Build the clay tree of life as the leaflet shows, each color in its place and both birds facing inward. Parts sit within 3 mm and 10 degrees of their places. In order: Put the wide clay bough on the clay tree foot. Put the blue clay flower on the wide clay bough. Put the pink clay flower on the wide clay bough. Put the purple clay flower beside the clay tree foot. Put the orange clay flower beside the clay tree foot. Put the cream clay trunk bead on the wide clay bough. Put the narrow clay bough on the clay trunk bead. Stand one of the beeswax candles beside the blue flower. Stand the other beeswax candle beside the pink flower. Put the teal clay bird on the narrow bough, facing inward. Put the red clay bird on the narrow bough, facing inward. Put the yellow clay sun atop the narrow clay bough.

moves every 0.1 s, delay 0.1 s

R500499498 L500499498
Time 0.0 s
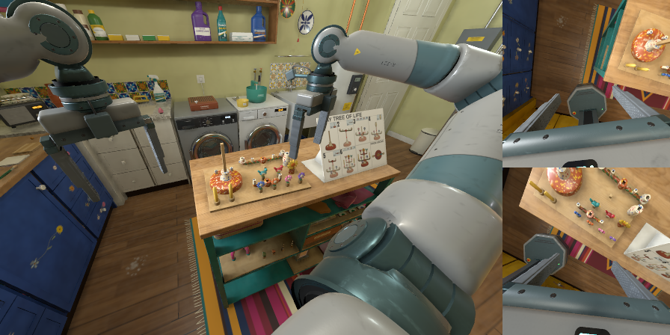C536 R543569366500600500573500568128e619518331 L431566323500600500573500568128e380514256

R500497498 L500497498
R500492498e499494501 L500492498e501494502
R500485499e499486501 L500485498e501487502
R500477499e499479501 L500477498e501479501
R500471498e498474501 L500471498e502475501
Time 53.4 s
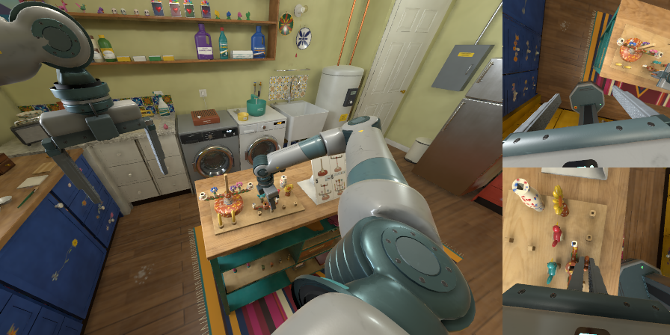C536 R526660386523597508530501405011e586557367 L431567322500600500573500568128e380514256

R500487498
R500481498
R498471500
R495461503
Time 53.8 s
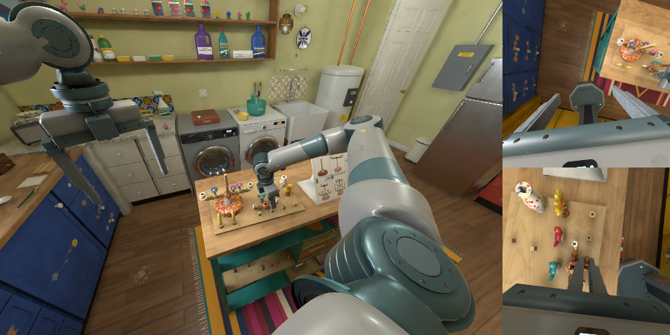C536 R526656385523597508530501405011e588555366 L431567322500600500573500568128e380514256

R487451511
R478445519
R467447528
R458452533
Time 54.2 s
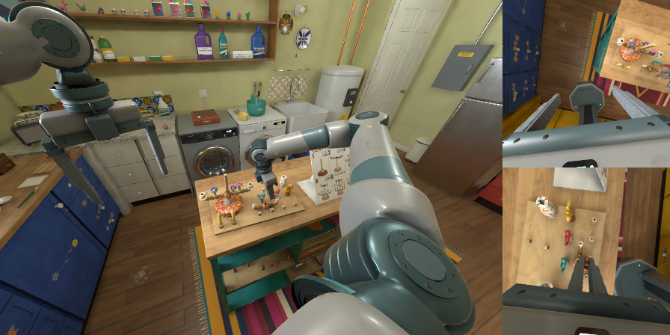C536 R521640390523597508530500405011e584550368 L431567322500600500573500568128e380514256

R449461535
R443470535e438482518
R438480532
R434487529
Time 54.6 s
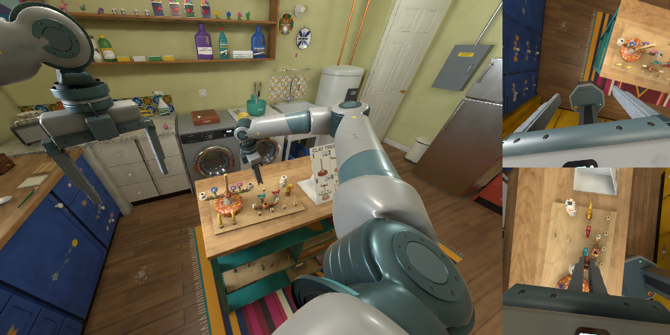C536 R504628403524597507530499405011e565544374 L431567322500600500573500568128e380514256

R431498522
R430508514
R431519502
R435528491
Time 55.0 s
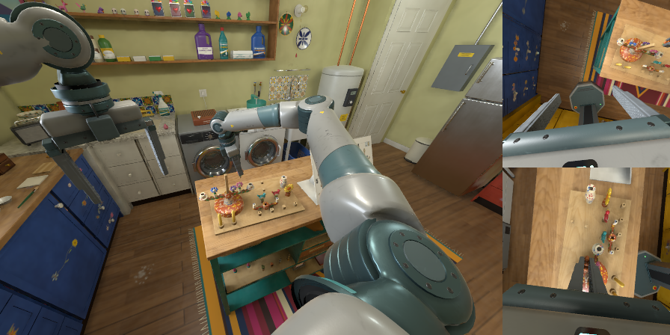C536 R481628410524597507530499405011e541545377 L431567322500600500573500568128e381514256

R445536481e443519498
R456539475e453521497
R472536478e469518497
R485529484
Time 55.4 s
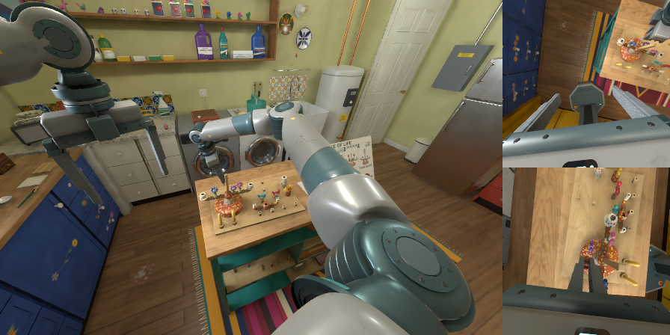C536 R463640405524597508530500405011e525551376 L432567322500600500573500568128e381514256

R494518492
hold
R500502498
R500500498
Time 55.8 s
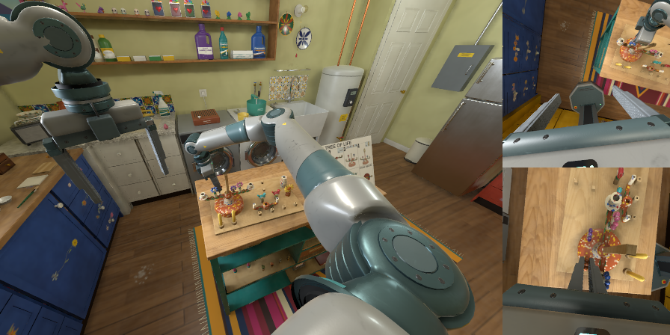C536 R461646402524597508530500405011e523553376 L432567322500600500573500568128e381514256

hold
hold
hold
R500501498
R500504498500500499500
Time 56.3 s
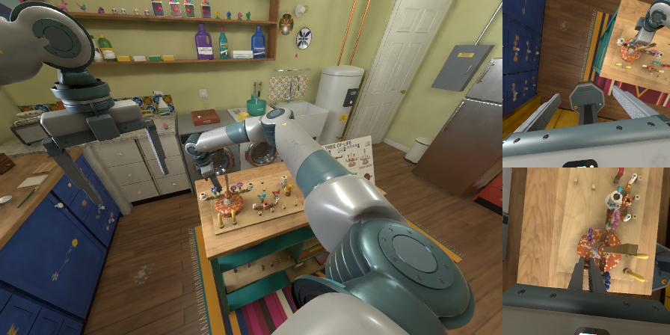C536 R461646402523597508530500405011e523554376 L432567322500600500573500568128e381514256

R500506498
R500507499
R500508499
R501508499
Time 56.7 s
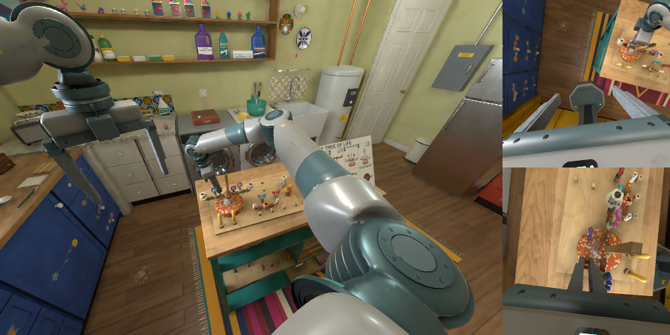C536 R461649402524597508530500405011e522555376 L432567322500600500573500568128e381514256

R500509498
R500506498
R500503498
hold
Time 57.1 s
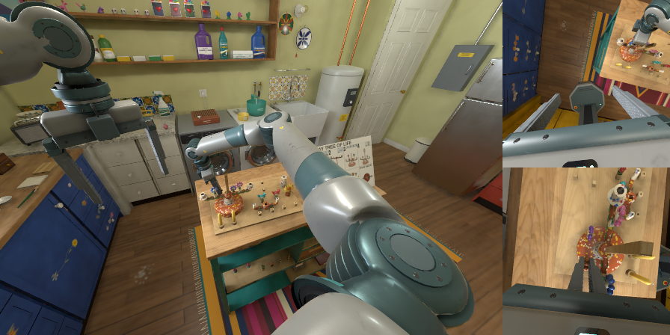C536 R461652402524597508530500405011e522557375 L432567322500600500573500568128e381514256

R500500498
hold
hold
R500500498499500500512
hold
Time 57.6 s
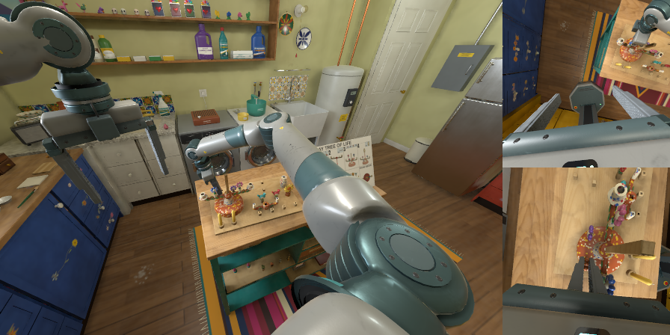C536 R461652402524597508530500405016e521557376 L432567322500600500573500568128e381514256

hold
hold
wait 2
R500493499
R500487499
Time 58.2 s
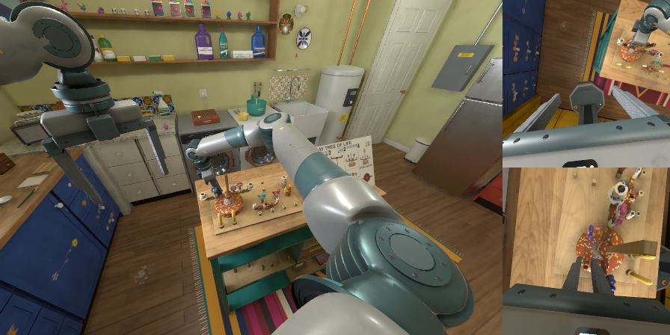C536 R461652402524597507530499405023e522557376 L432567322500600500573500568128e381514256

R500478499
R501471499501501500500
R508465504501505500500
R517465509500510500500
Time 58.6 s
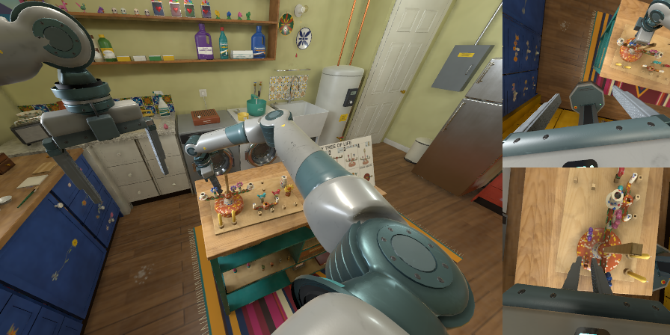C536 R461645402524597507530500405023e524552376 L432567322500600500573500568128e381514256

R531472518500519500500
R544481524500526500500
R552490528500531500500
R556496528500533500504e531502502
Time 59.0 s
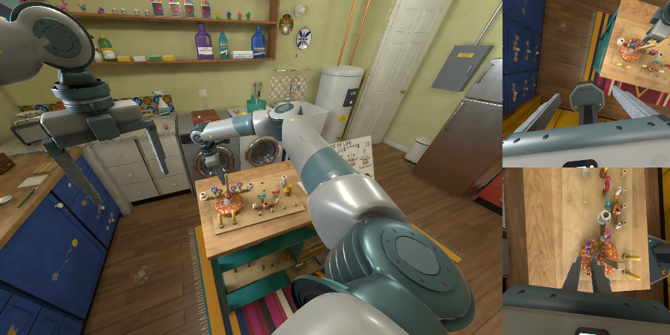C536 R472636409525597502507500400023e534550377 L432567322500600500573500568128e381514256

R557501526500533499500e529505501
R558502524500533499510e528506501
R558503521500533499500e531507499
R559504520500533500508e529507500
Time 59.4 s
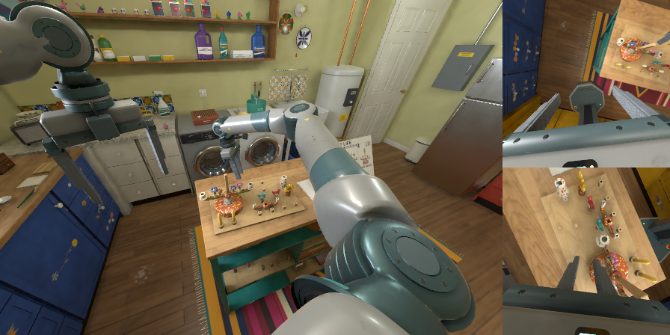C536 R491637418524597492469499405035e545551377 L432567322500600500573500568128e381514256

R560504518501533500500
R560504517501533499507
R560504515500533499500
R560504514500533499500
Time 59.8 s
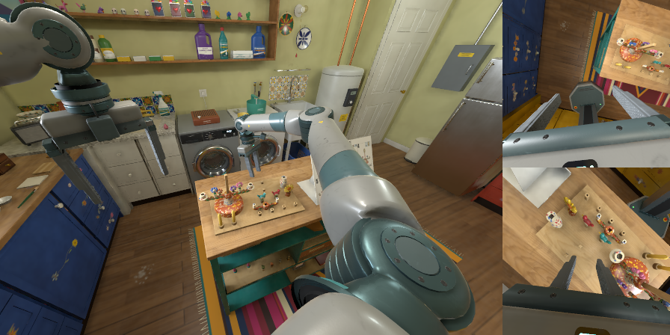C536 R511639425519597483434500424050e557553376 L432567322500600500573500568128e380514256

R561504512500533500500
R561505510501531500500
R562507508501525500500
R559509506500518500500
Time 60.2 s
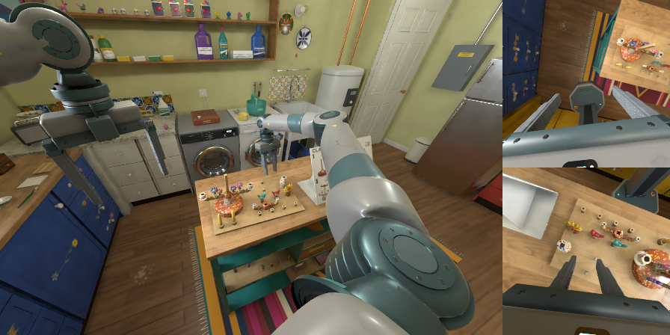C536 R532641430511597477411500454050e569556373 L431567322500600500573500568128e380514255

R545512503500510499500
R529514500
R513511499
hold
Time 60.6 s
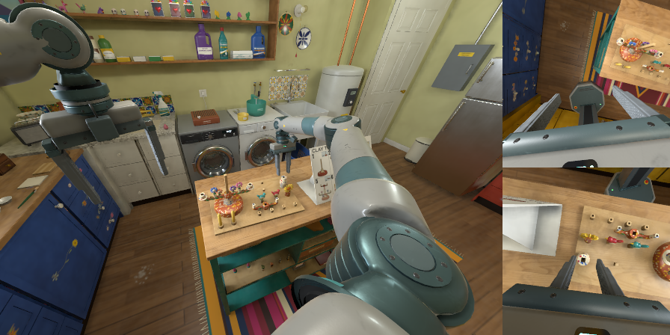C536 R546646431509597475406500466050e574559372 L431567322500600500573500568128e380515256

hold
hold
R501499498
hold
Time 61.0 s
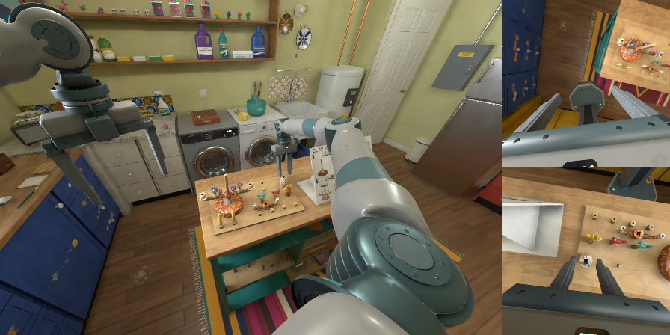C536 R547647431509597476406500465050e574559372 L431567322500600500573500568128e380515256

hold
hold
R499507498500502500500
R499515498500504500500
R500520498
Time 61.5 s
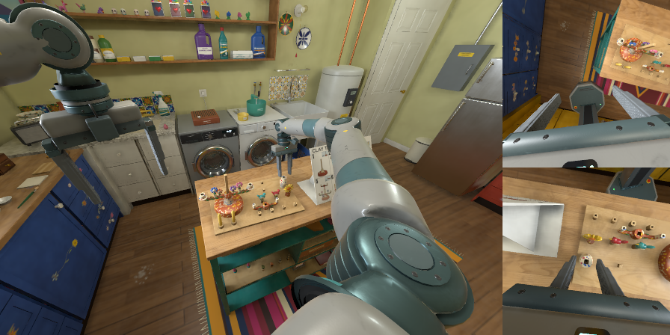C536 R547649431509597475406500466050e573560372 L431567322500600500573500568128e380515256

R500518498
R500512498
R500506498
hold
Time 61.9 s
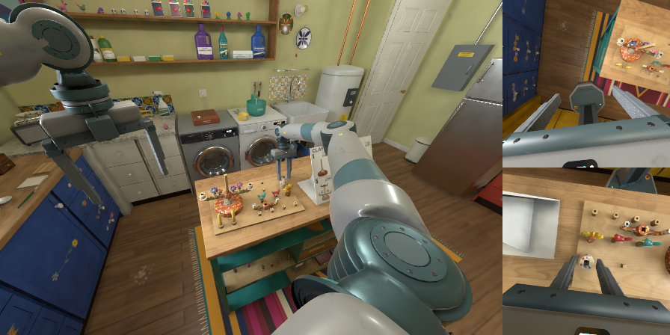C536 R547655431509596475405500469050e572563372 L431567322500600500573500568128e380515255

hold
hold
R500498498501500500485
hold
hold
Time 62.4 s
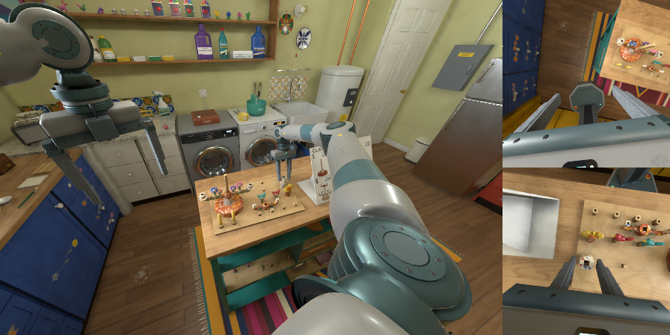C536 R547655431508597475405500469036e572563372 L431567322500600500573500568128e380515255

hold
hold
R500498498500500500485
hold
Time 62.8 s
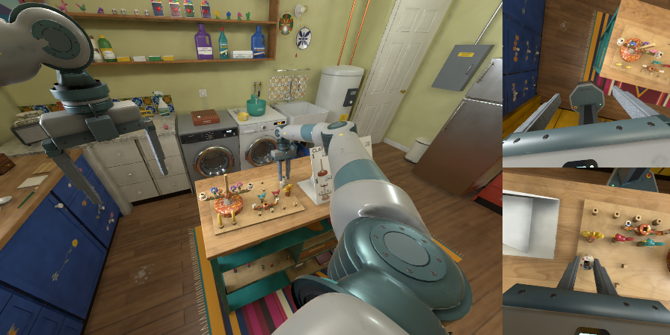C536 R547655431508597476405500469025e573562372 L431567322500600500573500568128e380515256

R500499498
hold
hold
R500499498500500500490
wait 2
R500496498
R500493498
R500488498
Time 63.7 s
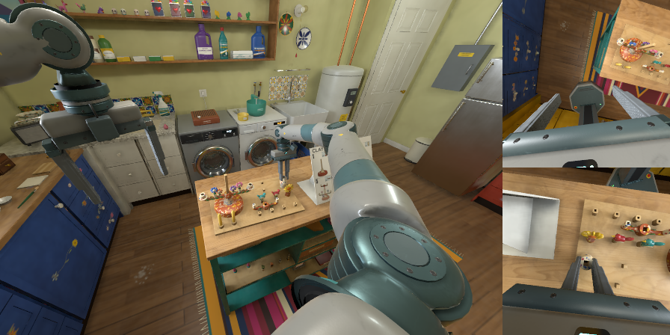C536 R547655431508597476405500469025e573562372 L431567322500600500573500568128e380515255

R499483498
R492475494
R482467489e500484501
R468459483
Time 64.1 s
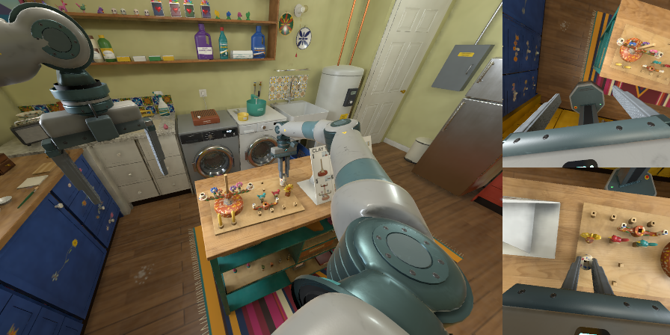C536 R544648430508597476405500469025e575559371 L431567322500600500573500568128e380515255

R457455477
R449453473
R445454471499501501500
R444455470
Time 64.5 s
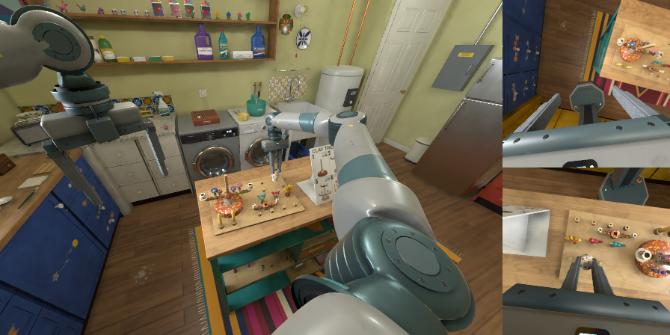C536 R528633422508597476405501469025e574552371 L431568322500600500573500568128e380515256

R443456469e479482505
R442457469e473480506
R441458469e471480505
R441459469e466481506
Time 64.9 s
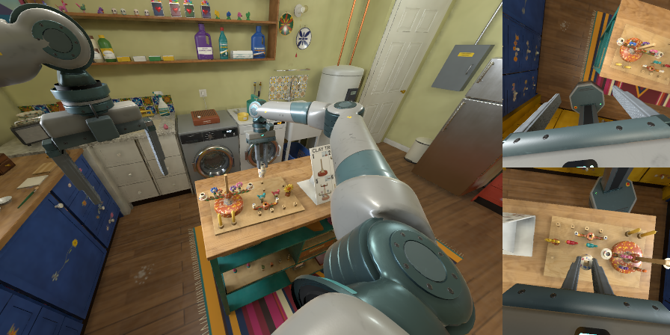C536 R509619413508597476405500469025e568545373 L431567322500600500573500568128e380514256

R441460469e464481505
R441461468
R441463468
R441466469
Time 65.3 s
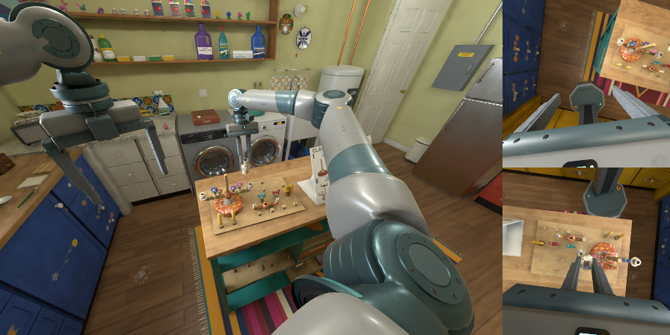C536 R489606403508597476405500469025e557538374 L431567322500600500573500568128e380514256

R444472470
R458486477
R472498484
R487504491
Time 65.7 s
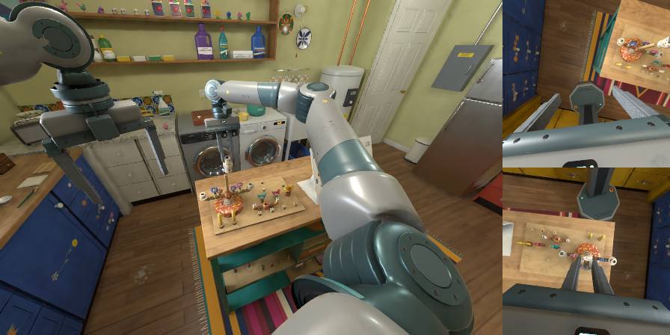C536 R473600395508597475405500469025e546535375 L432567322500600500573500568128e381514256

hold
R499501498
hold
hold
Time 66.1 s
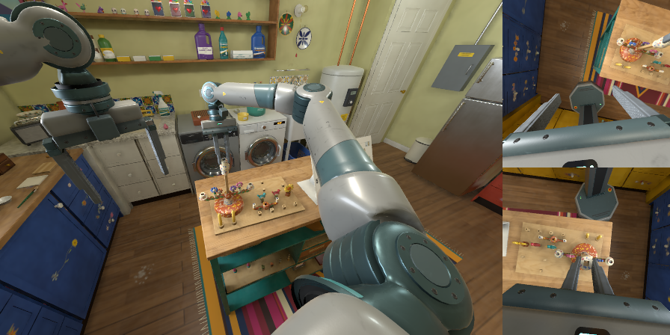C536 R472601394507597475405499469025e544536375 L432567322500600500573500568128e381514256

hold
hold
hold
hold
hold
